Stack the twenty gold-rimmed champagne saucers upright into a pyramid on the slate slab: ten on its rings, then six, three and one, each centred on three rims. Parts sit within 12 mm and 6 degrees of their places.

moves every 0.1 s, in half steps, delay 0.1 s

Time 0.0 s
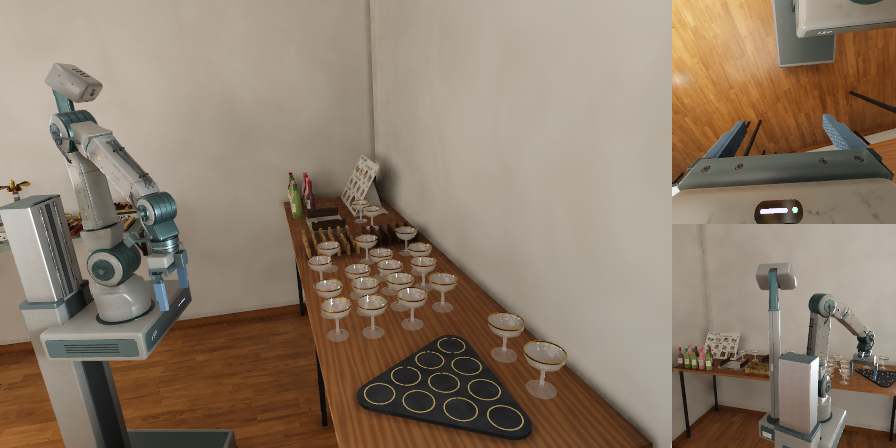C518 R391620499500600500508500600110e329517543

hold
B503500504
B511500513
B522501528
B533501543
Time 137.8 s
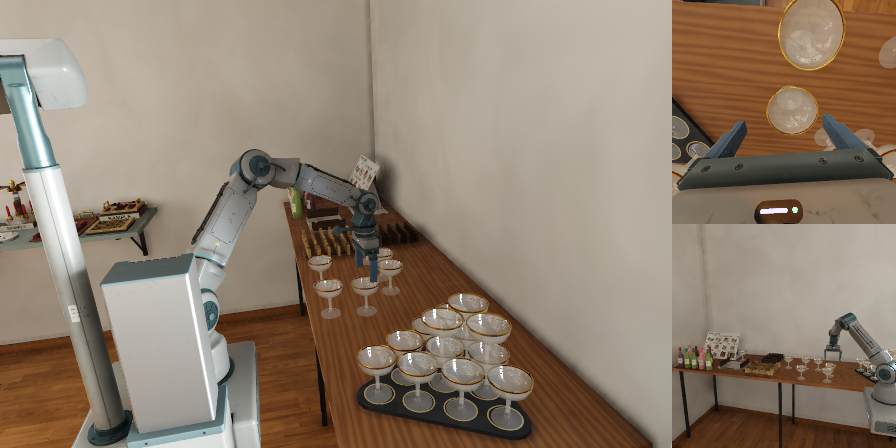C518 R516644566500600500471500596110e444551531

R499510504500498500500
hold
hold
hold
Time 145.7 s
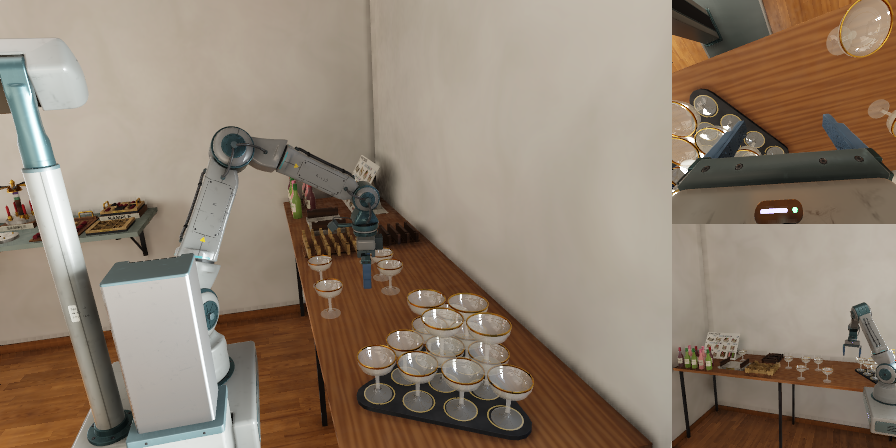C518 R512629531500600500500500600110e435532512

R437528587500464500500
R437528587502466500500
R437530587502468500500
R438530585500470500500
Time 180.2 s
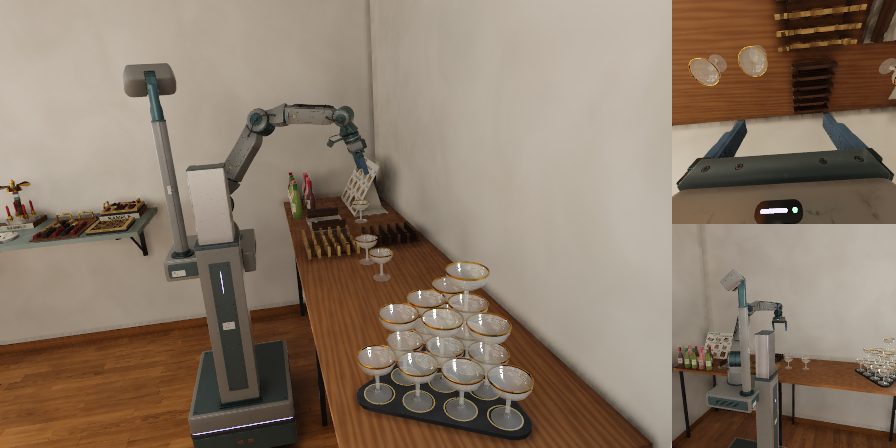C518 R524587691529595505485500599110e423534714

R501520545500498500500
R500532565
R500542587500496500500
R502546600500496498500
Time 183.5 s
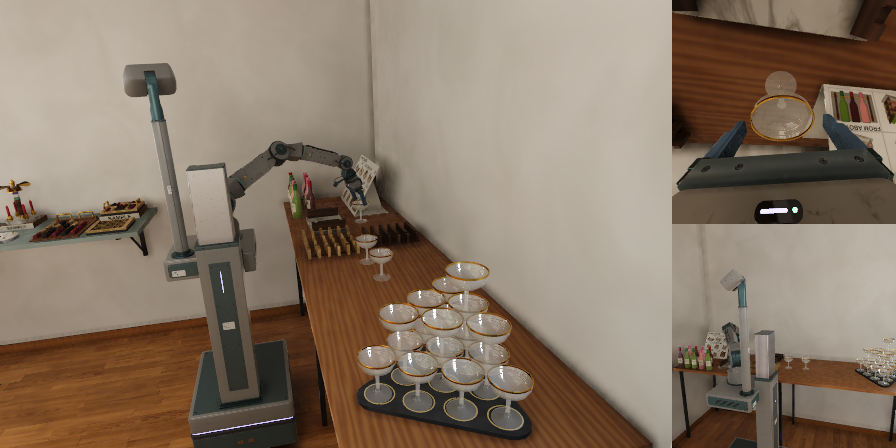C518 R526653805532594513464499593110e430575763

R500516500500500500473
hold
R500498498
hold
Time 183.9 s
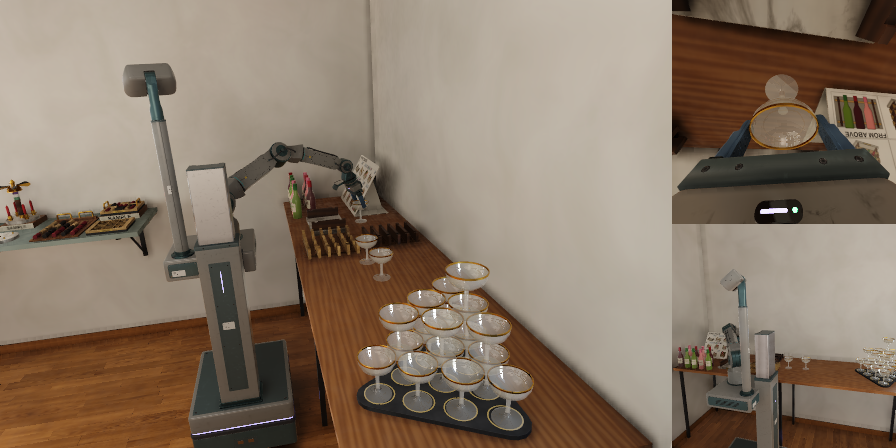C518 R526655805532594513464499593089e430576764

hold
R500498500
R500498500500500500490
hold
R500496500
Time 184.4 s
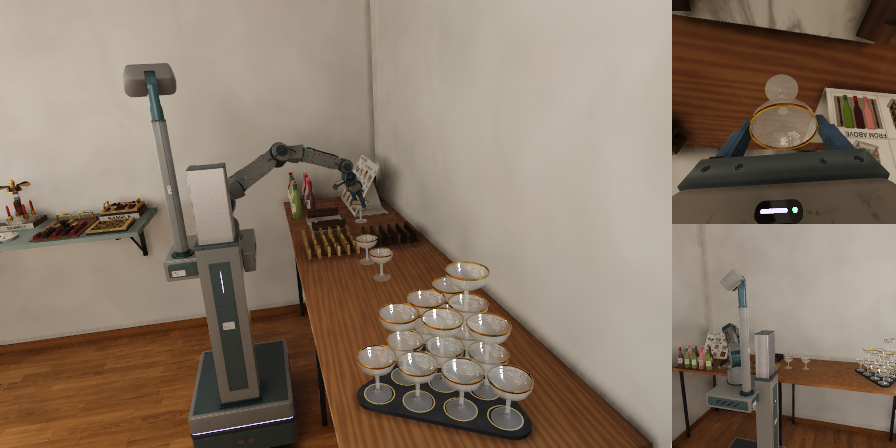C518 R526655805532594513464499593089e430576764

hold
hold
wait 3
R498490500
R500476500
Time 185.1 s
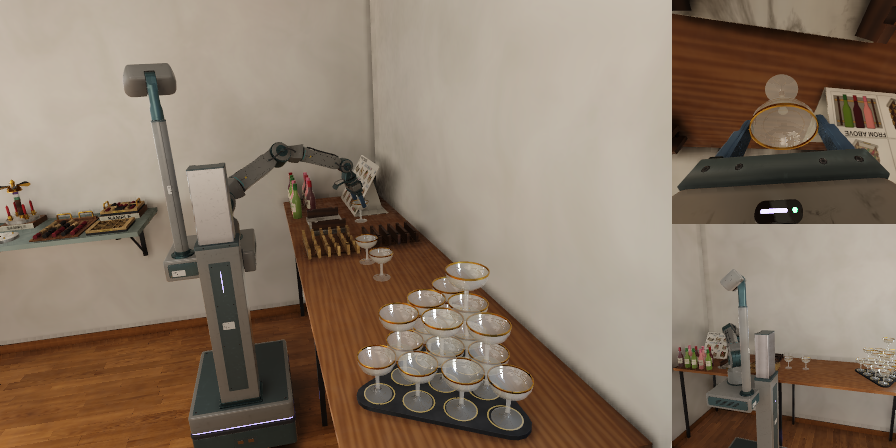C518 R526655805532594513464499593089e430575763

R500448500
R500422498
R500400500
R500390500
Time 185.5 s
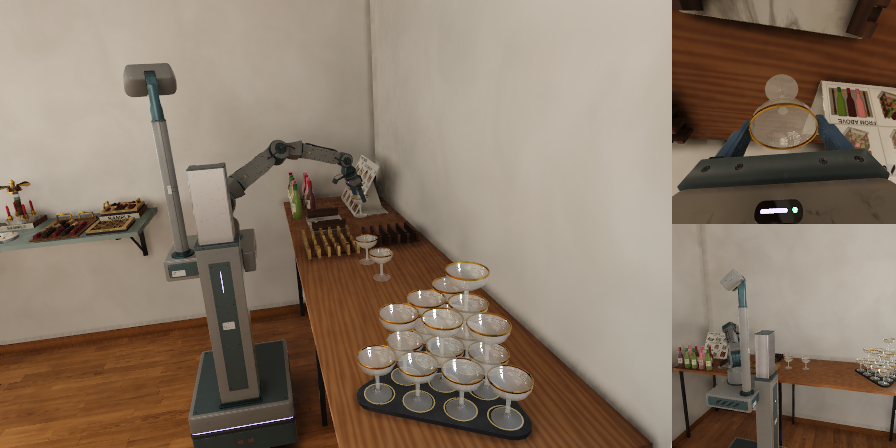C518 R526642805532594513464499593089e429570761

R500400500
R500420498
R500448500
R500470500
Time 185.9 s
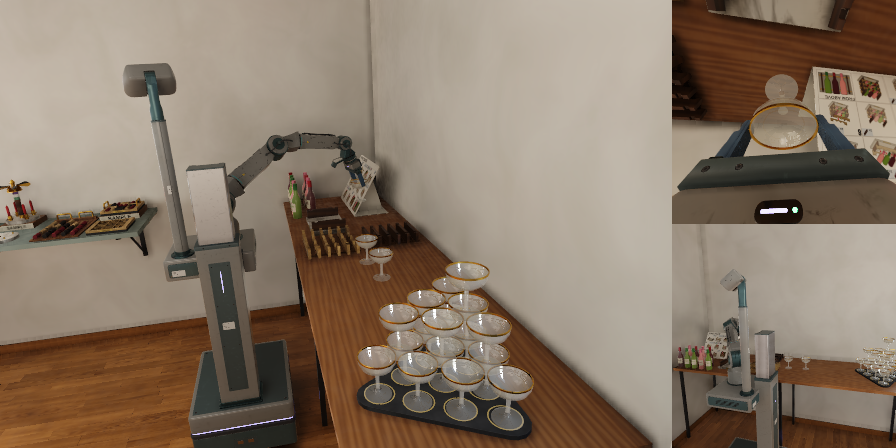C518 R526623805532594513464499593089e429566758

R500488500
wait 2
R500500500
hold
B499500500
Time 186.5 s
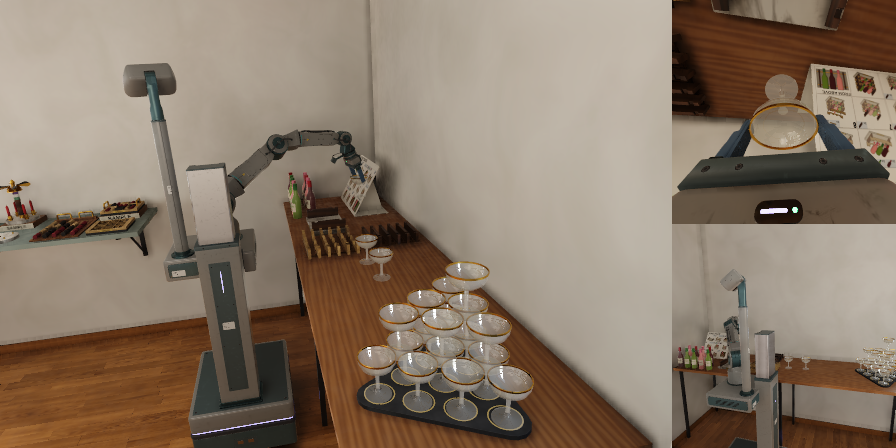C518 R526621805532594513464499593089e429566758

B494500500
B488500500
B481500500
B474500500
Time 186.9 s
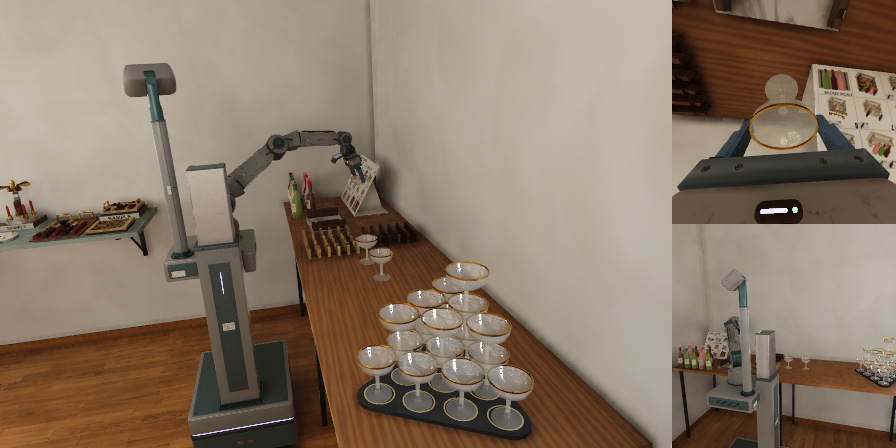C518 R527621802532594513464499593089e430566754

B468500501
B462500501
B456500501
B451500501
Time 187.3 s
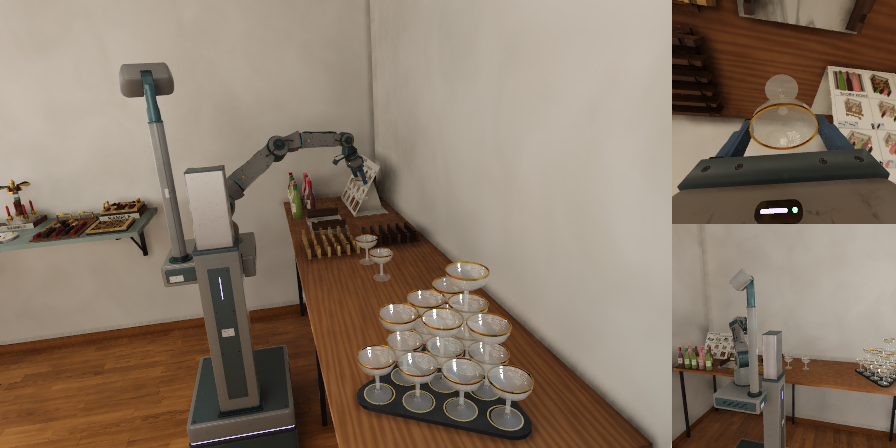C518 R529621789532594513464499593089e432566739

B446500502
B442500502
B437500502
B434500502
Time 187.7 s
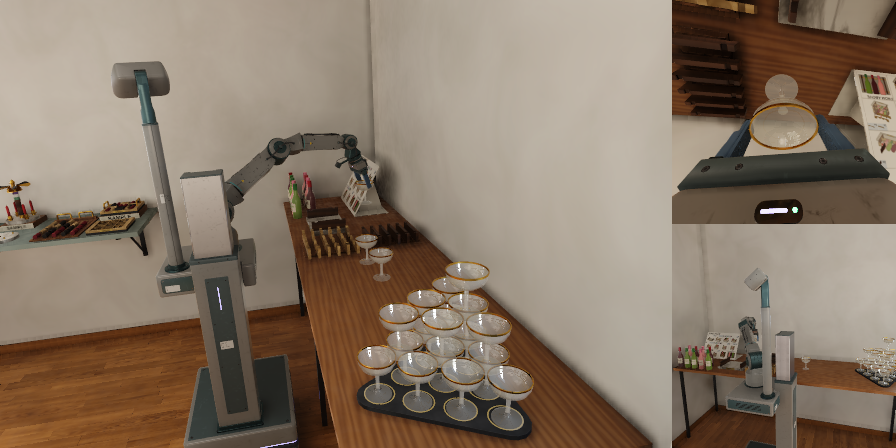C518 R532621770532594513464499593089e435566722

B431500502
B428500502
B426500501
B425500501
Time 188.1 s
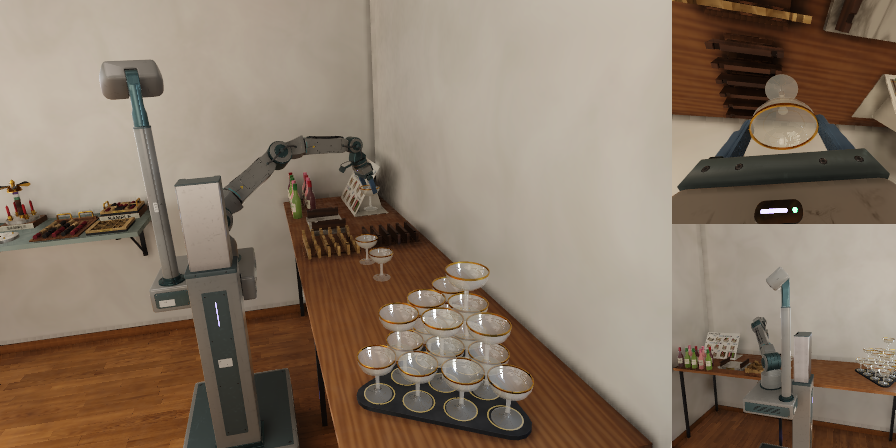C518 R536621742532594513464499593089e439566694

B424500501
B424500502
B424500502
B425500502
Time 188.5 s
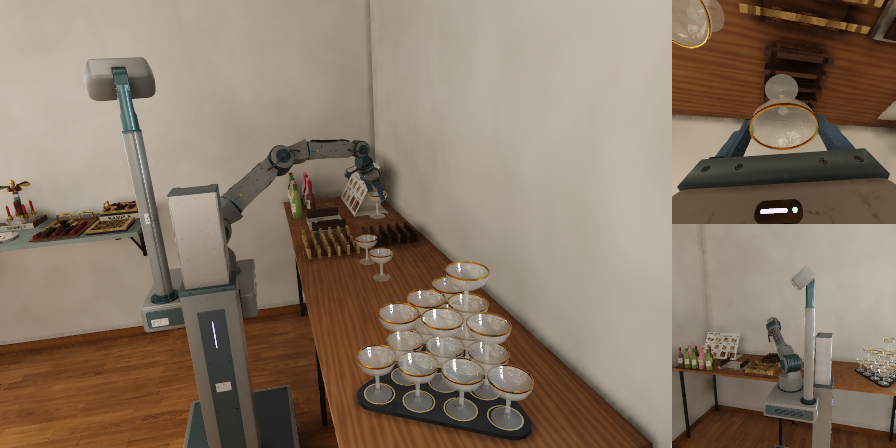C518 R541621711531594513463499593089e445566663

B427500502
B429500502
B431500502
B434500502
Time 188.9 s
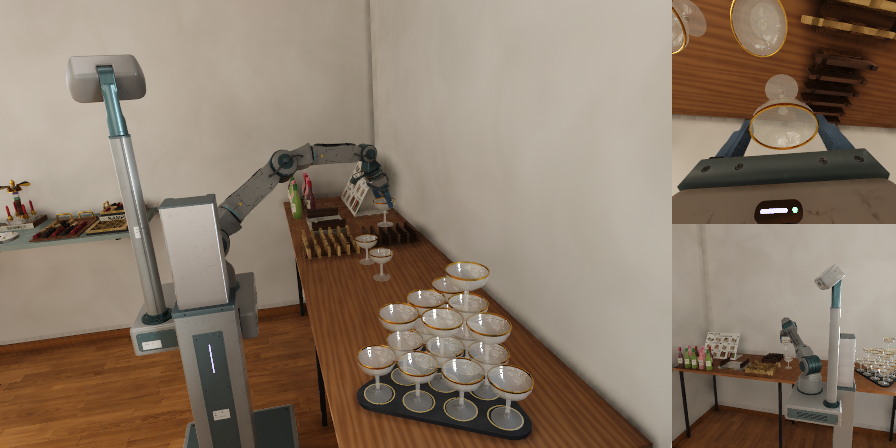C518 R547621678531594513463499593089e451566626

B439500502
B443500501
B447500501
B452500501
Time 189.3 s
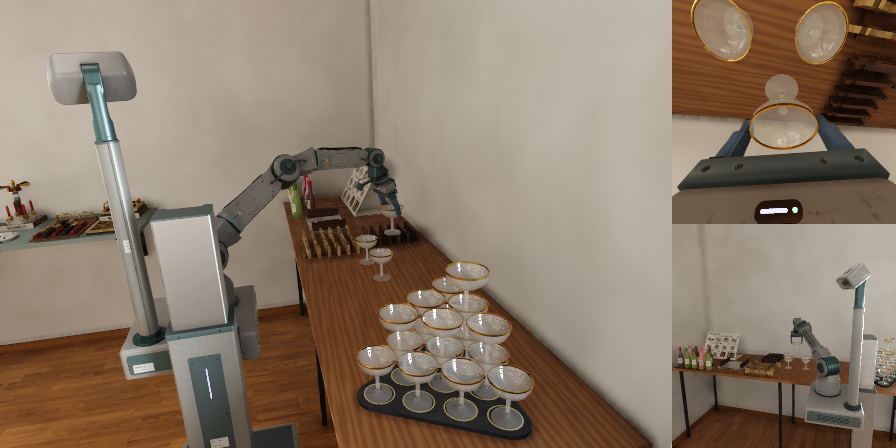C518 R551621654531594513462499593089e455566602

B458500501
B464500501
B470500501
B476500500
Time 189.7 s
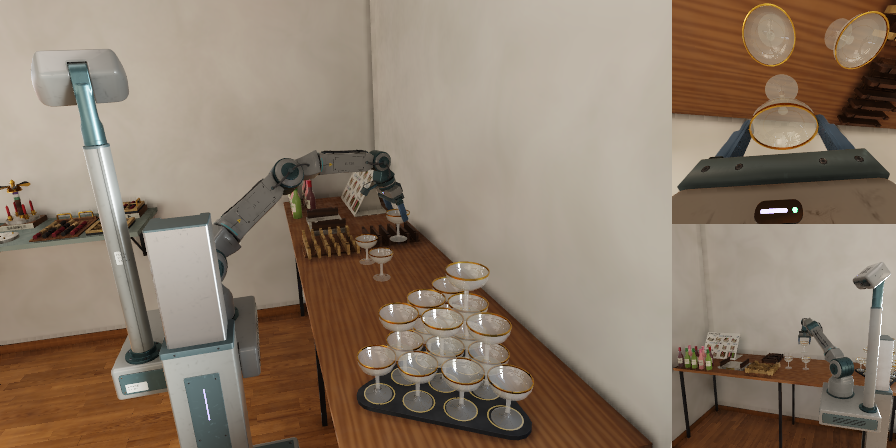C518 R554621637531594514462499593089e458566586

B482500500
B489500500
hold
hold
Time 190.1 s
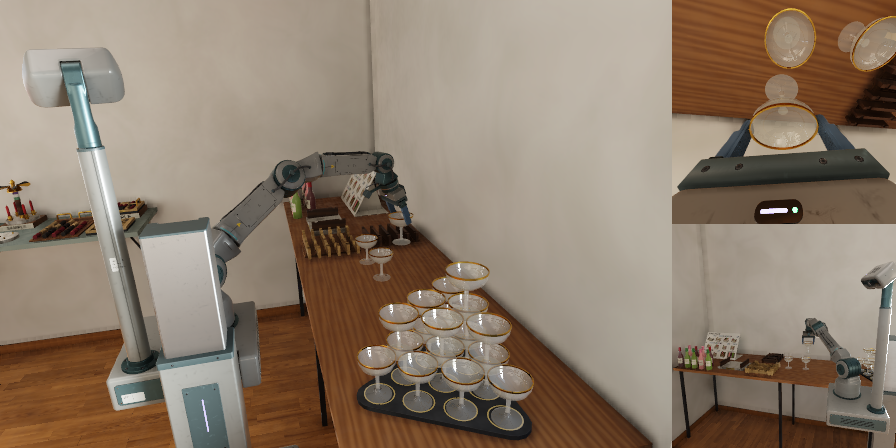C518 R555621631531594514462499592089e459566581

hold
hold
hold
R499496492
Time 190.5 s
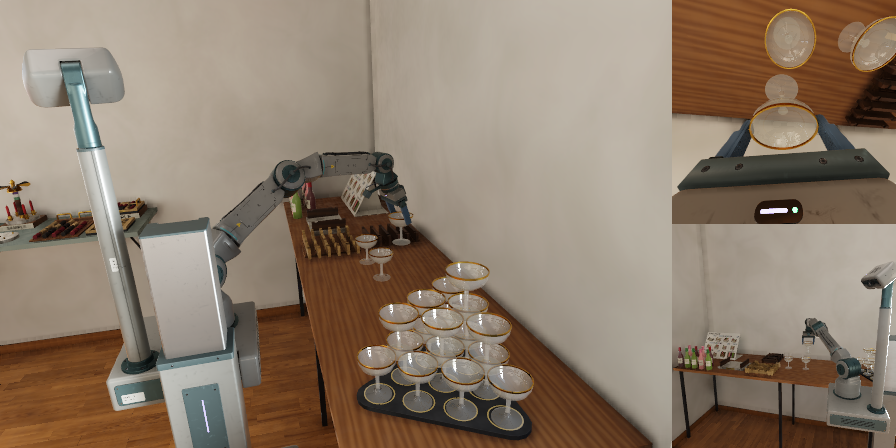C518 R555621631531594514462499592089e459566581

R500494478500504500500
R501486454500508500500
R503480432500510500500
R504476410500514500500
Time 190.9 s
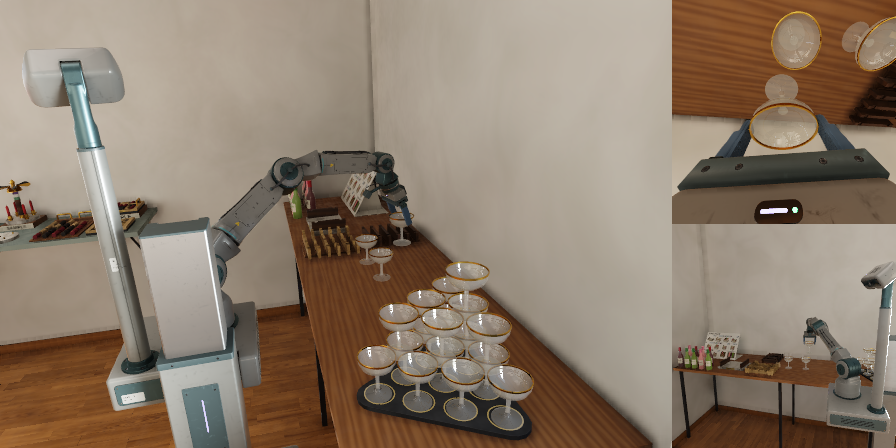C518 R555620626532594513465499593089e457563580

R503474393500520500500
R504470387500522500500
R504470389498524500500
R504472389498526502500
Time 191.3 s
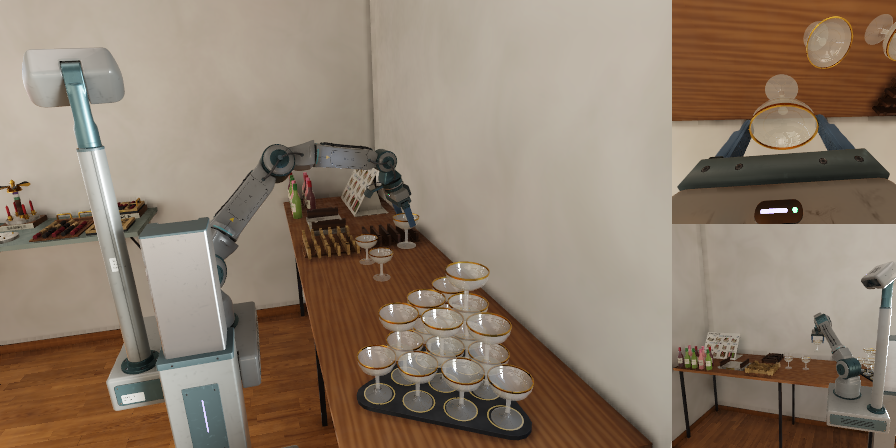C518 R556614602533594508479499598089e452549571

R504472389500526502500
R504470389500526500500
R504470389498528500500
R506472389498530500500e495484479
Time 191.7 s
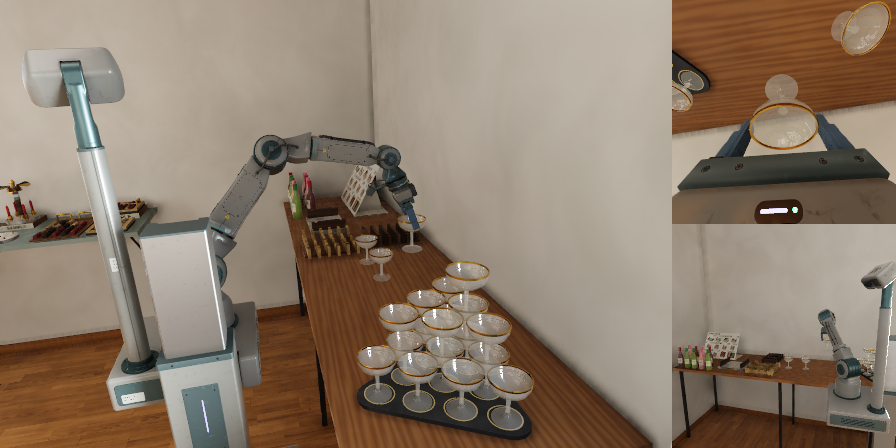C518 R557608579534594502498499600089e450543565

R506472388500530500500e500486478
R504472387500528500500
R504472387500528500500
R504472387500530500500
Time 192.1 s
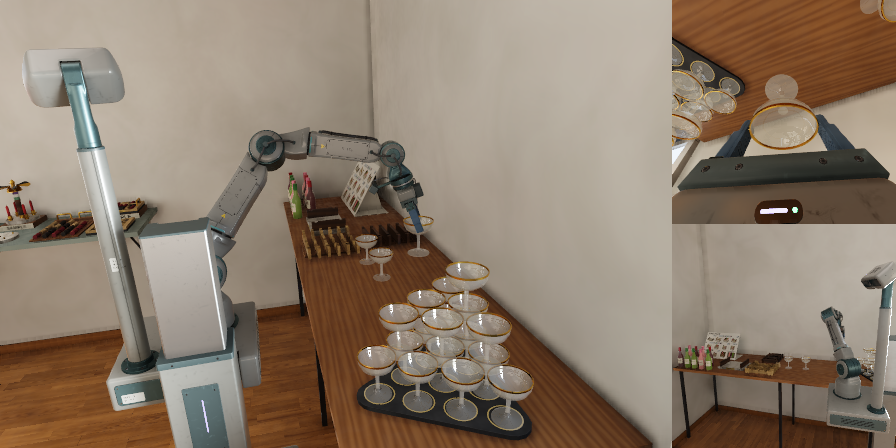C518 R558602556533594494519499598089e451540559

R504472387498530502500
R504472389498528502500
R506472389500528500500
R506472389500528498500
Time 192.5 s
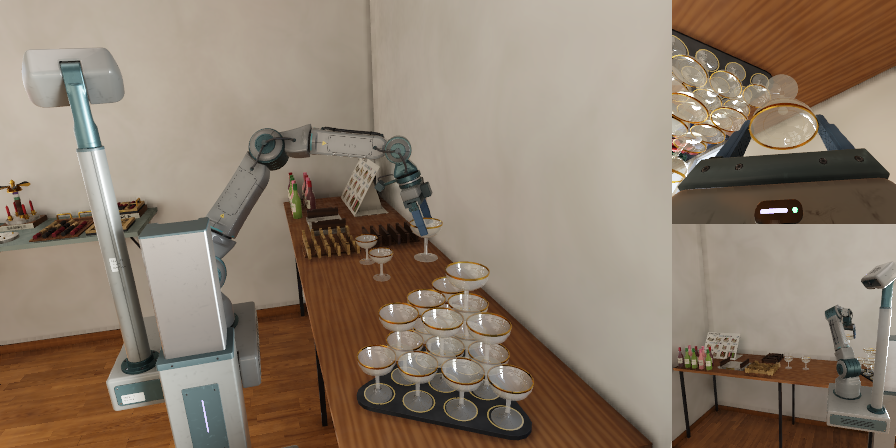C518 R558597535531594488537500593089e453539554

R504470387500526500500
R504472387500524500500
R504474387500524500500
R504474389498522500500
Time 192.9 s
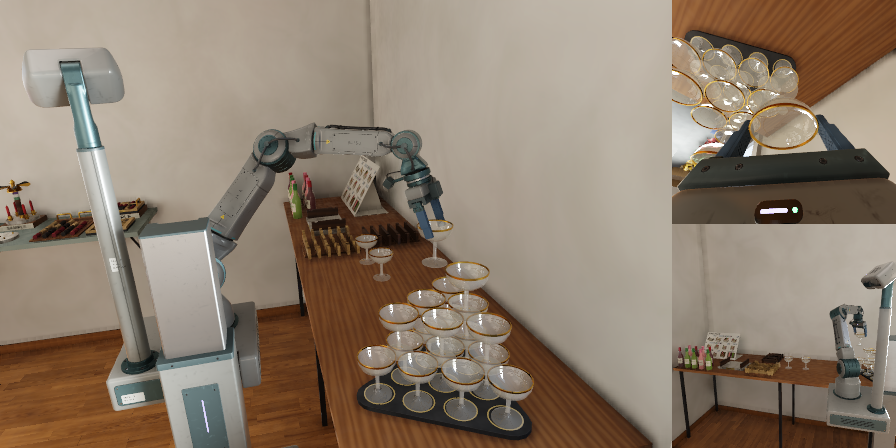C518 R559591509528594482556499583089e460540544

R503476393498520500500
R503490407500516500500e532518465
R502504427500512500500
R503512458
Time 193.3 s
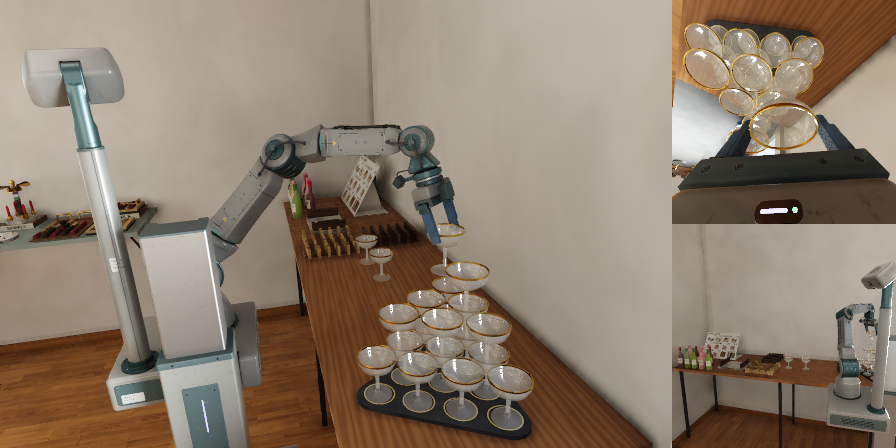C518 R560588488525594478566500575089e466543537

R500510478498504500500
R499506492
hold
hold
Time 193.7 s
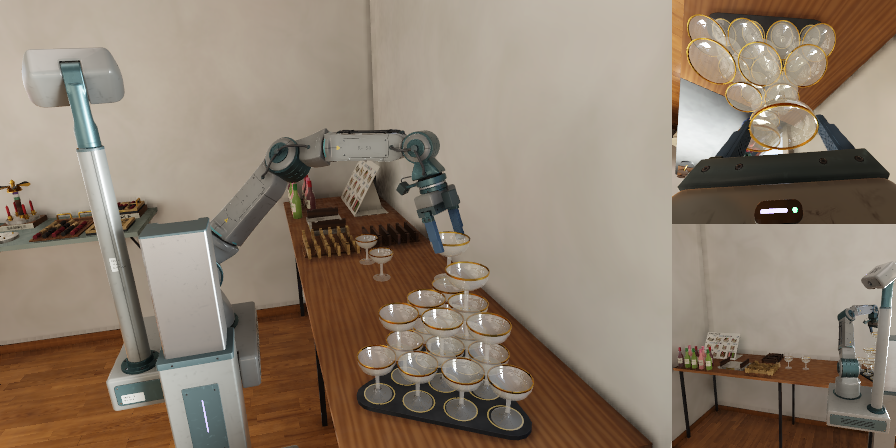C518 R560590483525594477568500573089e467544536

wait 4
R498500500
hold
hold
hold
R500508502502500500500
R499518504
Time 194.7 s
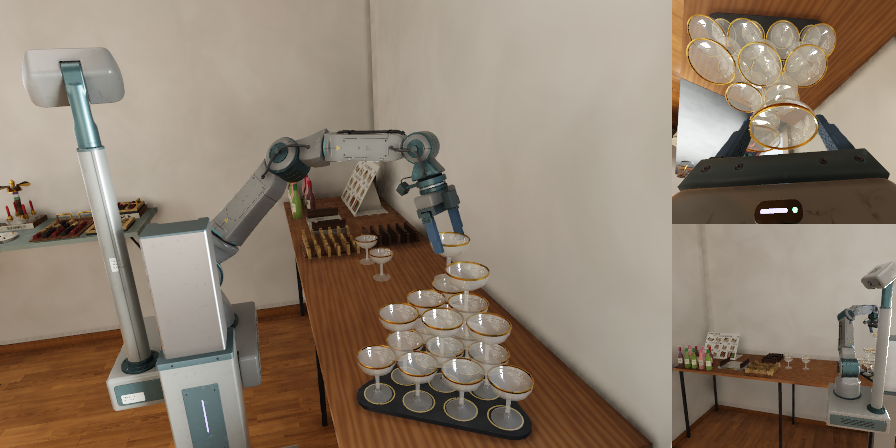C518 R560590483525594477568500573089e467544536

R500530502502500498500
R500534502
R498532502
R500526502
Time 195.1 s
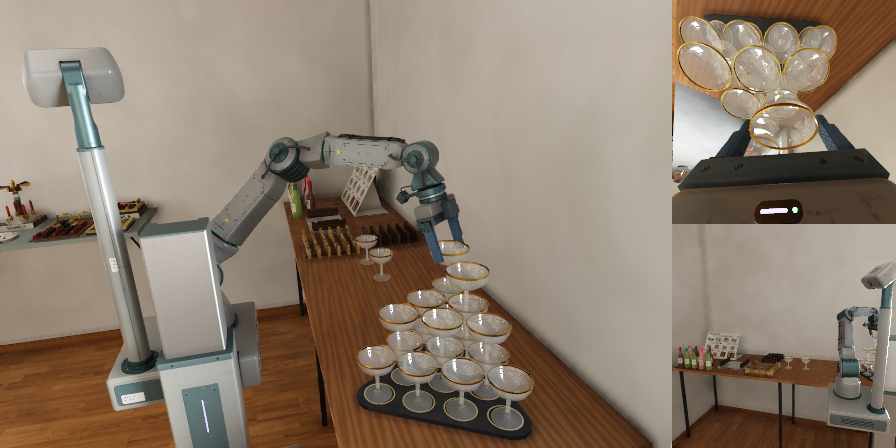C518 R560597484525594478568499573089e467544537

R500518502
R500510502
hold
hold
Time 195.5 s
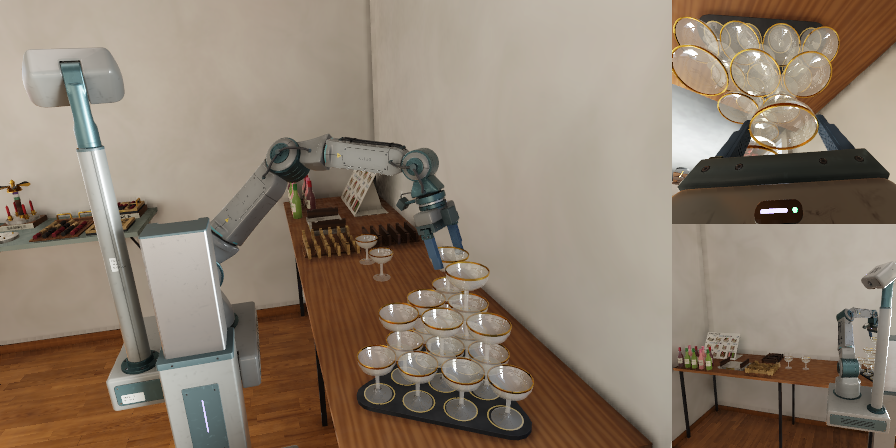C518 R560600484525594478568499573089e467544538

hold
R500502500500500500511
hold
hold
hold
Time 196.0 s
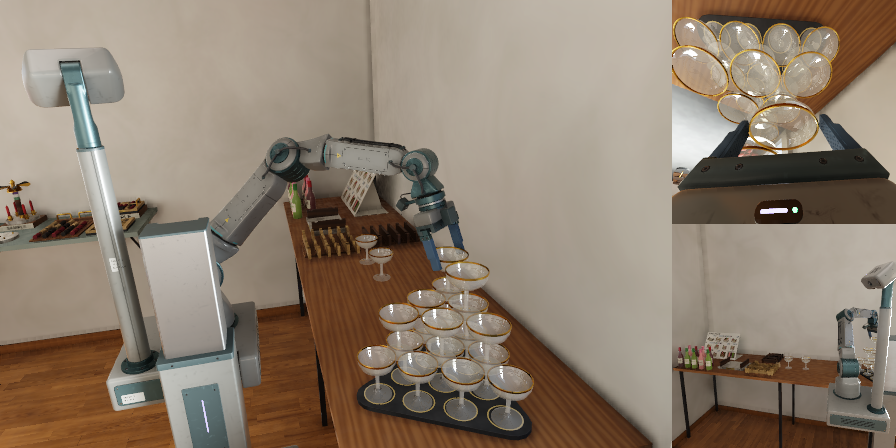C518 R560600484525594478568499573100e467544538

R500494498
R500484498
R498468502
R497448508500498502500
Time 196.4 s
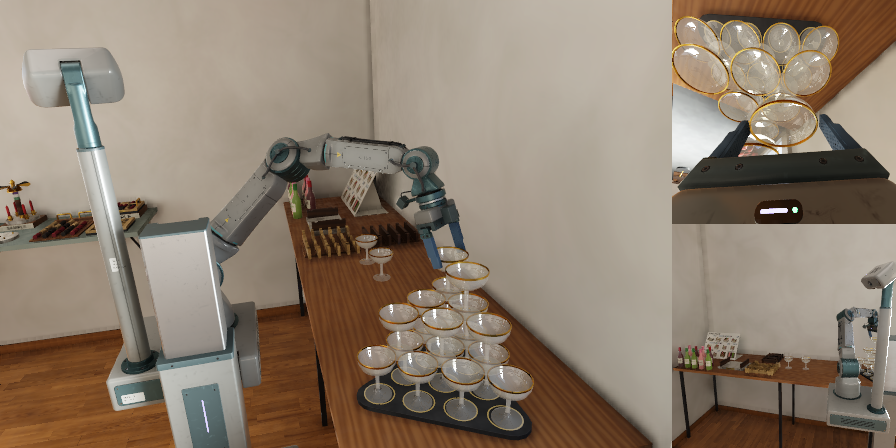C518 R560597484525594478568499573100e467544537

R496446528500496502500
R491462553500492502500
R487486581502488502510
R482504598501484504500
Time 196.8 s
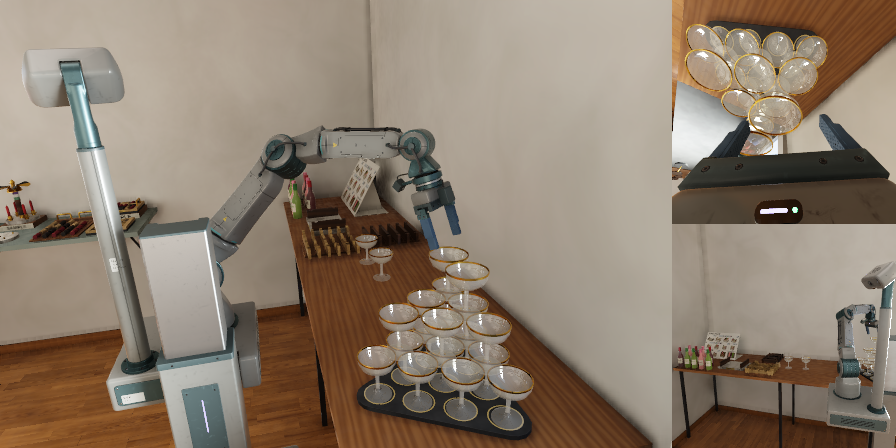C518 R559589492525595479565500576103e464542538

R481520606503482505500
R482530611503480505500
R481536606503478505500
R481540604503478505500e473496540
